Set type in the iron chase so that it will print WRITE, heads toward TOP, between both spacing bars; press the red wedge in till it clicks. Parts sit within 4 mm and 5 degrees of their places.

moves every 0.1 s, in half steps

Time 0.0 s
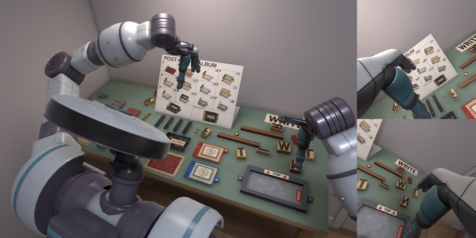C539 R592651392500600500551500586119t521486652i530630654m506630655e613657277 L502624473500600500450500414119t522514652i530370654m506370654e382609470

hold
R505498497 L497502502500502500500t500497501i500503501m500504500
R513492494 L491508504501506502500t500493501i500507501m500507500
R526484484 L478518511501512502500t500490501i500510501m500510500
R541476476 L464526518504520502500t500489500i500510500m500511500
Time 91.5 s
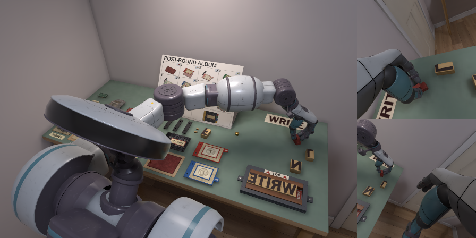C539 R635626367500600501550500586119t521486652i530630654m506630655e606637252 L620693450496600500400496496011t521458653i530425654m506429655e482638449

Lt500501500i500504500m501500500
Li500504501m500499500
L500498500t500495499i500501500m500503499
L500496500t501487497i500504498m500506498
L500490500t502481494i500508496m500507497e500486500
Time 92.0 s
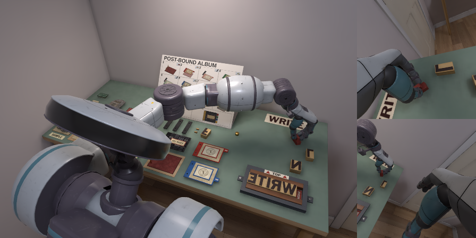C539 R635626367500600501550500586119t521486652i530630654m506630655e606637252 L620692450496600500400496496008t522457653i530428655m506430655e482638449

L500480500t502482494i500510496m501507497
L498460494i499511496m501508497
L494442485499502498500t501483495
L489436466499506498500
L482446447497510500500m500508496e485474510
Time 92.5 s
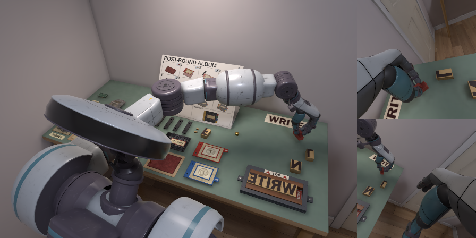C539 R635626367500600501550500586119t521486652i530630654m506630655e606636252 L619682447497600500400497498006t522456653i529428654m506430655e480632450

L473466421494516499500e483484514
L468484403493520500500e477494516
Re499496498 L464498391493522500500e479506515
L465500388493522500500e485510510
L463500386491522501500e490512507
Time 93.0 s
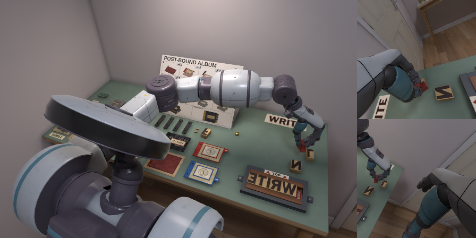C539 R635626367500600501550500586119t521486652i530630654m506630655e606636252 L611677422498600496401499514006t522456653i529428654m505430655e476630453

L462500387491522501500e493512505
L463502386491522501500e498514501
L463502386491522501500e502514499
L466506389491522501500e507516495
Re502504503 L468510400491520501500e508518494
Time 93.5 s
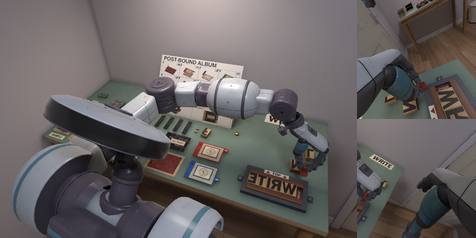C539 R635626367500600501550500586119t521486652i530630654m506630655e606635251 L602677394496599490405500533006t522456653i529428654m505431655e475633454

L475520420494516502500
L482530439494512502500
L490528465
L494522485498504501500
L498510497
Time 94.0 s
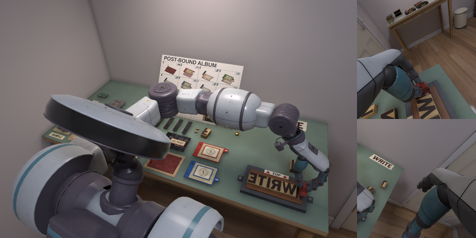C539 R635626367500600501550500586119t521486652i530630654m506630655e606636252 L597683380495599487409500541006t522456653i529428654m505431655e477638452

hold
Lt500483494
hold
hold
L499498498502506496500
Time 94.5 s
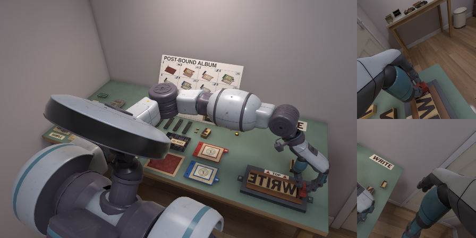C539 R635626367500600501550500586119t521486652i530630654m506630655e606636252 L597684380494599487409500542006t521456653i529428654m505430655e477638452

L495498496507514493500
L495498496509518491500
L495500496510516493500
L496506498507510495500
L497512500
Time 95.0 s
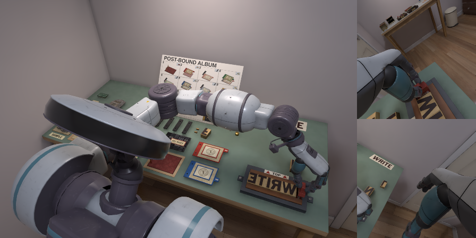C539 R635626367500600501550500586119t521486652i530630654m506630655e606636252 L596684379499600494415502552006t521456653i529428654m505430655e477639453

L497514502e495502503
L495510503
L495508503
L495508503497500500500
L499508506
